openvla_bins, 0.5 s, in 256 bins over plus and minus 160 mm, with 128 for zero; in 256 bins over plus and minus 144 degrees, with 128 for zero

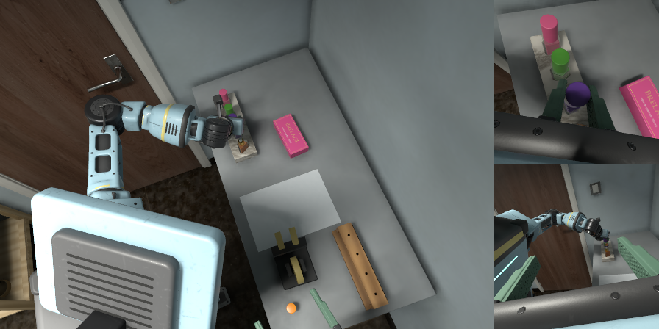R 77 280 669, -47 -77 44, 88 -47 10, 110. L -47 -157 1196, 20 -32 93, 98 13 -17, 28. Base. Camera 1171, -11 -37 -92

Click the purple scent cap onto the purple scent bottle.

128 128 128 128 128 128 255 130 134 144 128 128 128 30 128 128 128
